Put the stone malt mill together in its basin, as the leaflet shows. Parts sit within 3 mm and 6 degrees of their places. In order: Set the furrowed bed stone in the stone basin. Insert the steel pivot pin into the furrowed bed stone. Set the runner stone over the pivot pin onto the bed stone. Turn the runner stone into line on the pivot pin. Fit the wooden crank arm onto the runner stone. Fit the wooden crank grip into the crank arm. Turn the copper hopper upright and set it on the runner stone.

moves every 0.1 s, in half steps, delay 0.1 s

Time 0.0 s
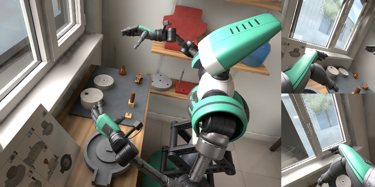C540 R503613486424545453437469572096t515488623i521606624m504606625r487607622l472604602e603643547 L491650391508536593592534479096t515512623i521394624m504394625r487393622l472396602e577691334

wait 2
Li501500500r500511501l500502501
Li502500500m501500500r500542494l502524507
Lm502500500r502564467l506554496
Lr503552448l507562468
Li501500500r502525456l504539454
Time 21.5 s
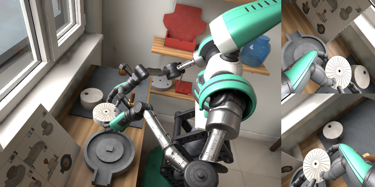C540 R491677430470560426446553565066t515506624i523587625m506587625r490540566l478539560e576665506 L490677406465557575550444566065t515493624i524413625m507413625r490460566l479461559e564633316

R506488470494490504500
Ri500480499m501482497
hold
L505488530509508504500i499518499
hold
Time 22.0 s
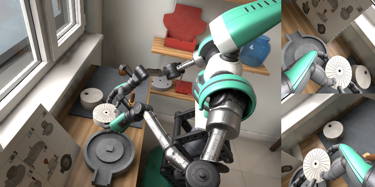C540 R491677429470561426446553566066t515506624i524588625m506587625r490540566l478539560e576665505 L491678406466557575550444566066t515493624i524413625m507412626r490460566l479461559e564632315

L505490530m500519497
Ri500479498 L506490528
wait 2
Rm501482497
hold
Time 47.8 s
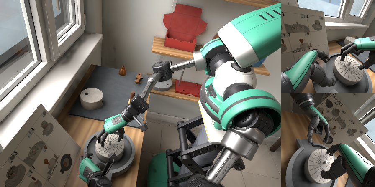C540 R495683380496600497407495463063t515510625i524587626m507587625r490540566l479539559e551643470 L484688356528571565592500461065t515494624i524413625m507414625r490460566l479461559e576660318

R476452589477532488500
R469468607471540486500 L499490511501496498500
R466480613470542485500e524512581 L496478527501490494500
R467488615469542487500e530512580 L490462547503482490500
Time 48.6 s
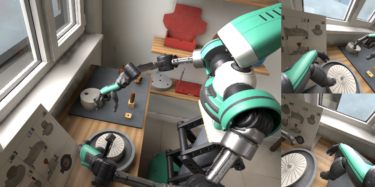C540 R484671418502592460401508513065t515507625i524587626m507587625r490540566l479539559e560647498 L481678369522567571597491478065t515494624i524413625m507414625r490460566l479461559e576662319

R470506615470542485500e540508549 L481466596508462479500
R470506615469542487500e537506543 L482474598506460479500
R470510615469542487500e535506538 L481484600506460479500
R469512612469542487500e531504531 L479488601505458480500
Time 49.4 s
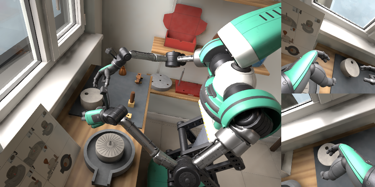C540 R470675463484566427429544555065t515507625i524587626m507587625r490540566l479539559e574649514 L472669409497558582588463530065t515494624i524413625m507414625r490460566l479461559e565664339

R479526577480530490500 L482518603504460479500e462476568
R487518549486520493500 L483532597504462479500e458462553
R494508521 L482542589505462480500e462464557
L484546577506466483500e478476567
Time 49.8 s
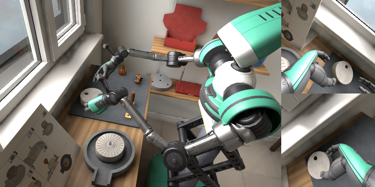C540 R465680479472556422446558561065t515507625i524587626m507587625r490540566l479539559e576650516 L468673430483557580570450551065t515494624i524413625m507414625r490460566l479461559e557660354

L489540562504474487500
L496526540502484492500
L500512518
hold
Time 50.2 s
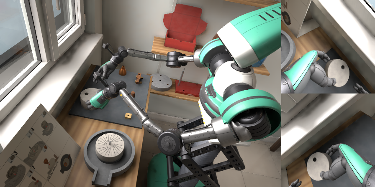C540 R465681480472556422447559561065t515507625i524587626m507587625r490540566l479539559e576650516 L465681443473557578554442561065t515494624i524413625m507414625r490460566l479461559e554656366

R501498498
hold
L500500500
R500504500 L499504502
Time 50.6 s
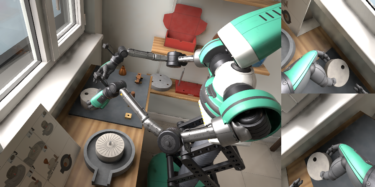C540 R465681480472556422447558561065t515507625i524587626m507587625r490540566l479539559e576650516 L465682444473557578554442561065t515494624i524413625m507414625r490460566l479461559e554656367

R500522496 L499522506
R501544489 L500544509
R500554487 L501554512
R501550485 L500550513e501500507
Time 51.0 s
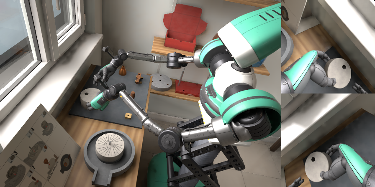C540 R465686479472556422447558561065t515507625i524587626m507587625r490540566l479539559e577651515 L465688445473557578554442561065t515494624i524413625m507414625r490460566l479461559e555657368

R500534482 L502534519e494490508
R501518476 L502516523e490486511
R502506470 L504500529e489482513
R504502466500502500500 L507494530e486480511
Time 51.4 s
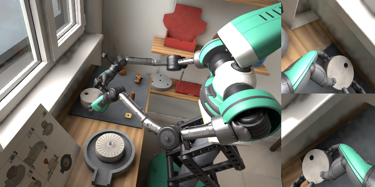C540 R465692475472556422447558561065t515507625i524587626m507587625r490540566l479539559e577654512 L465694449473557578554442561065t515494624i524413625m507414625r490460566l479461559e555656370

R502500461i500498500 L511490537e485476513
R501502453i500495500m500497500 L512490544i500504500e486476515
R499502453i500492500m500494501 L509488545i500508501m500508501e489480517
R496502453i500488501m500490502 L505490543i500513502m500512501e492484516
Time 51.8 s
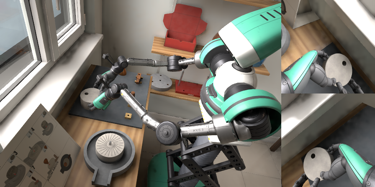C540 R466692472468558425449556565074t515507625i524596624m506595624r490540566l479539559e577655511 L466693452470559575552444565076t515494624i524402624m506402624r490460566l479461559e552652371

R495502457i500484501m500487502 L505490540i500517502m500517501e494486513
R494502459i500482502m500484502 L504492538509508500500i500521502m500520501e494488508
R493500461i500480501m501482501 L504490536i501524502m501522501e494488508
R495496462i501478501m501480501 L504486536i501526502m501525500e495490506
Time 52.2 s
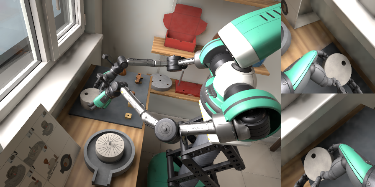C540 R465692472468560426450556567074t515508625i523597624m505596625r490540566l479539559e576655511 L466692452469560574550445566076t515493624i523401624m505401625r490460566l479461559e550649371

R495490462i501477501m502479501 L504480536i501527501m501526499e494488504
R496482462i501476501m502477500 L506472537i501529500m501528498e493488501
R499470462i501474500m502476499 L509460536i501530500m501529498e493488501
R501456462i500473500m501474498 L513446536i500531499m501530497
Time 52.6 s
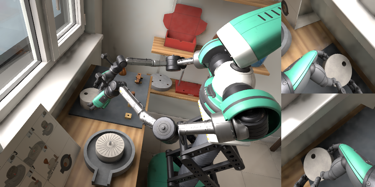C540 R464691472469560426451557567075t515507625i523596624m505596626r490540566l479539559e576654511 L465691452470561573549444567074t515493624i523405625m505404626r490460566l479461559e548647370

R503440463i500470499m501472497 L516440535i500530498m501530496
R504438462i500468499m501471496 L516438535i500529497m502529495
R502454461i500467498m502469495 L515454537i500528497m502528494
Ri500466498m502469495 L513470538m501527494
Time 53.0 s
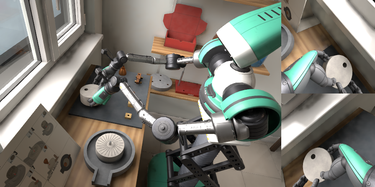C540 R465684473469560426452557567073t515507625i523595625m505594626r490540566l479539559e575652512 L465684451469561573549444567067t515493624i524412625m506411626r490460566l479461559e547645368

R501480458i500466497m502469494 Lm501527494
Ri499466497m501469494 Li498526498
Ri499467496m501470493
Ri498468496m500471493
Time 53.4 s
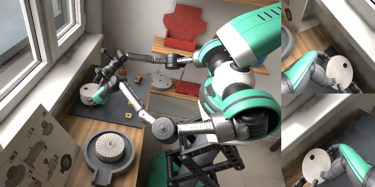C540 R464684473469560426452557567068t515507625i524589625m506590626r490540566l479539559e575652513 L464683451469561573549444567066t515493624i525413625m507412625r490460566l479461559e547644368

Ri498469496m500471493 Lm500526495
hold
Ri499470496
Li499526497m500527495
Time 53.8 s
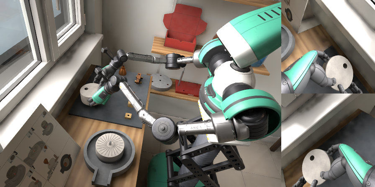C540 R464683474469560426452557567064t515507625i523586625m506586625r490540566l479539559e575652513 L464683450469561573549444567066t515493624i524413626m506412625r490460566l479461559e547644367

R507472441490486506500i499471496m501474494 L522466536
R514456427i499472496 L530450521513510504500
R521438408490484506500 L538434501513508506500
R529426394490482506500m501475494 L544426484513508506500e500502446
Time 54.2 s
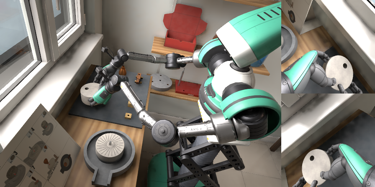C540 R465681472469560426451557567064t515507625i524586625m506586625r490540566l479539559e575652513 L466681448469561573548444568066t515493624i524413626m506412625r490460566l479461559e546645365

R534424383490480506500 L547424472513506504500e502500438
R536428379490478506500i499473496 L547428468513506504500m501527494e506502438
R538436378489478504500i499473497 L548438466513506504500e511506438
R538440378489478504500 L548444462511506505500
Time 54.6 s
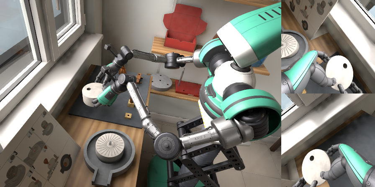C540 R471669457473560425447556564064t515507625i524585625m506586625r490540566l479539559e573651512 L473669433464560571545444570065t515493624i524413625m506413625r490460566l479461559e547645350

R542448376490478506500i499474497m501476495 L548450457511504505500
R544456372490478506500 L549456455513504506500
R546462371491478504500e475504465 L548462453513504506500
R546464371489478504500 L547466450511504505500
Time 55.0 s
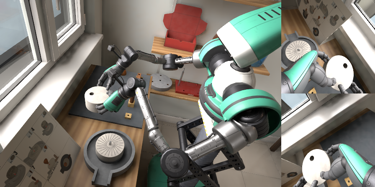C540 R478661440477560424443555561064t515507625i525585626m507586625r490540566l479539559e570651508 L481662417459559569541444572065t515493624i524413625m506413625r490460566l479461559e551646336

R548466372489476504500i498475497 L547470450511504505500i499526496e537496431
R550468373491476504500m500477495 L547472450511504505500e542492429
R550474373491478504500 L546474447511504505500e546492429
R553480372489478504500 L546482447511504505500i499525497e554492433
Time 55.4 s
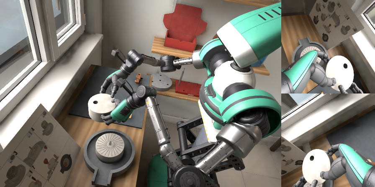C540 R485658423482561423438554557064t515507625i524585626m507586625r490540566l479539559e565651502 L489659399454559566536444575064t515493624i524414625m506414625r490460566l479461559e559645320

R553490372489476504500i498476497m500477496 L544492448510504507500e561490432
R552498374491478504500 L543500450510502507500i499524497e568482431
R552514378492478503500 L542514452510502507500m500525495
R550520382490478502500m501477496 L538520454510504507500
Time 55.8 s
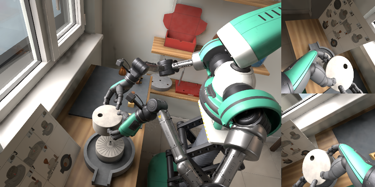C540 R492659405487561422435554553065t515507625i523586625m506586625r490540566l479539559e562652493 L498660382449558564532444577064t515493624i524415625m506414625r490460566l479461559e572642305

R546522394490480502500i500476497m502478496 L532520467510506507500i499523497
R541516409490482502500 L524514483510506507500i499523498m501525495
R534504432 L514504507m501525495
L505494525508510506500i499523498
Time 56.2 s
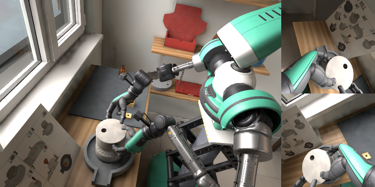C540 R498665392491561422432554550065t515507625i524586625m506587625r490540566l479539559e561655485 L504666369447558562529444577064t515493624i524414625m506413625r490460566l479461559e587634294

Ri499476498 Lm501525495
hold
Li499523498
Ri499476497
hold
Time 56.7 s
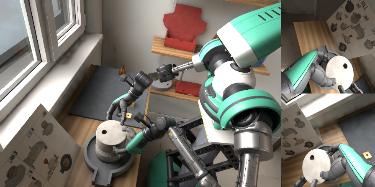C540 R498666392491561422432554550066t515507625i524587626m506587625r490540566l479539559e561656484 L504667369447558562528444578065t515493624i524414625m506413625r490460566l479461559e588633293

R516488463 L496488534
R514494462m501477495 L491494536
R514498462 L491496536
R517498462 L494496535i499523498
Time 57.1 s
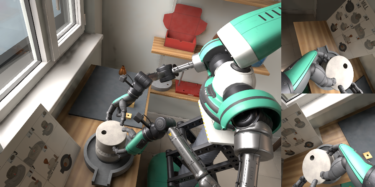C540 R497666392491561422432554550066t515507625i524587625m506587625r490540566l479539559e561656484 L504668369447558562528444578065t515493624i524413625m506413625r490460566l479461559e588633293

R519496462 L498496535
R521496463 L500496536
R521496463 L500496536m501525494
R521496463 L498496535
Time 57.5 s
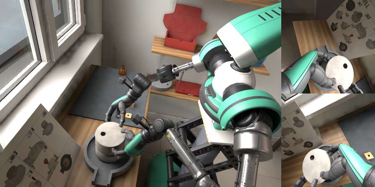C540 R497669391491561422432554550066t515507625i524587625m506587625r490540566l479539559e562657484 L503670369447558561528444578065t515493624i524413625m506413625r490460566l479461559e588634293

R519494462 L496494534
hold
L498486535
hold
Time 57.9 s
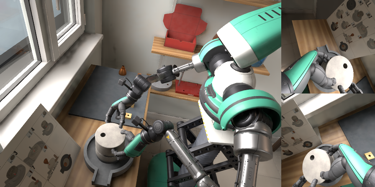C540 R497670391491561422432554550066t515507625i524587625m506587625r490540566l479539559e563657484 L503672369447558562528444578065t515493624i524413625m506413625r490460566l479461559e588635293

R521486462
R522492464485486504500m501476495e503504499 L499490538507512508500
R523498467482486504500 L502494541503512508500m500526494
R523502467483488503500 L503500544503512508500
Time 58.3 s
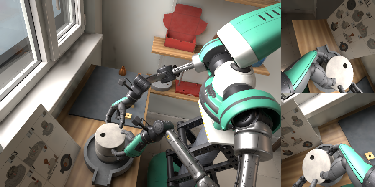C540 R497671391491561421432554549066t515507625i524587625m506587625r490540566l479539559e563657485 L503672369447558561528444578065t515493624i524413625m506413625r490460566l479461559e588635294

R521500466 L500500540i499523497
R516498468 L496500530m501526494
R507496477 L496498518
R501492480490478502500 L501494521508500506500
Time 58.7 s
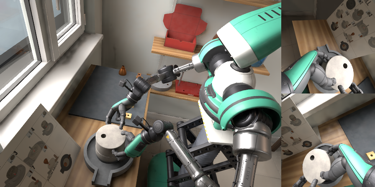C540 R497674392490559420432555548066t515507625i524587625m506587625r490540566l479539559e565659487 L504674370446560560529447579065t515493624i523413625m506413625r490460566l479461559e588637294

R494490481490464502500 L505492530508486506500i499520498
R496490482490466502500 L506492532506486505500i499517498m500520495
R504490482i500483498m500484497 L503494526506496505500i499516499m500518496
R506492487i500485498m499486498 L501496516i499514499m500516497
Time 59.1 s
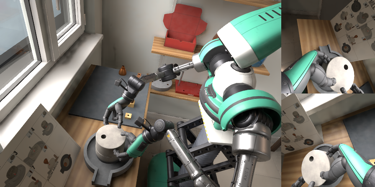C540 R494675394502557418426556537059t515507625i523580625m507580624r490540566l479539559e564657488 L504675370440559554521446582059t515493624i524419625m507420624r490460566l479461559e587640296

R503494495i500487498m499489498 L502498505i499512499m500514497e507484490
R497494505i500489499m499491499 L504498497i499509499m500512498
R496492513i500492499m500494499 L509494491i500506500m500508499
R498492513i500496500m500499500 L510494494i500501500m500502500
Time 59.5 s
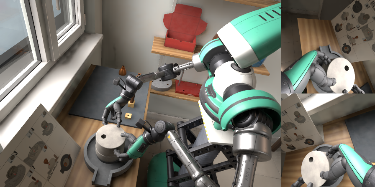C540 R493675394504556417424556534054t515507625i523576625m507575624r490540566l479539559e564657490 L504676369439557555522445581054t515493624i523424625m507425624r490460566l479461559e588638295

R500496509i500501501m500511502 L506496496i500497500m499493501
Ri500512501m500515502 L501498498i500489500m499485502
Ri500514501 Li501488500m499486502
Ri500512500m500507500 Li501490500m500490501
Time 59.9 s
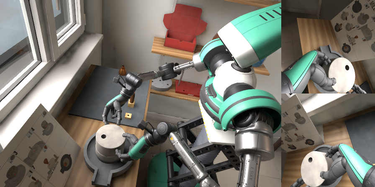C540 R493674397505555416424556532053t515507625i524573625m507577625r490540566l479539559e565657491 L506675368440556557524444580052t515493624i523425625m507426624r490460566l479461559e590636293

hold
Lm500498500
R500496500 L502496501
hold
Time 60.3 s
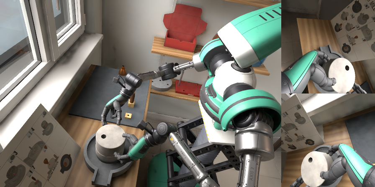C540 R493674397505554416424556532065t515506625i524586625m507587625r490540566l479539559e565657491 L506675368440556557524444580065t515494624i524414625m506414625r490460566l479461559e590636293

R500498500
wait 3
Le508522506
Le518544513
Le523558521
